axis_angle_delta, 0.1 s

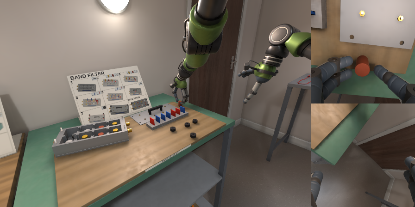R 395 -222 185, 67 -7 -74, 62 -48 62, 126, tips 0 -75 146, 12 74 147, -12 74 147. L 689 -54 50, 0 0 -100, 97 23 0, 33, tips 0 26 145, 12 -25 147, -12 -25 147. Base. Camera -70 411 404, 86 -34 -38, -39 -92 -6

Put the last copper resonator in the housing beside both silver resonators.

right position: 0.0 0.0 0.0; rotation: -0.95 -0.33 0.01 0.1; index: 0.0 0.0 0.0; middle: 0.0 0.0 0.0
left position: 0.0 0.0 0.0; rotation: -0.77 -0.64 0.04 0.1; gripper: 2.8; thumb: 0.0 -0.4 0.0; index: 0.0 0.5 0.0; middle: 0.0 0.5 0.0
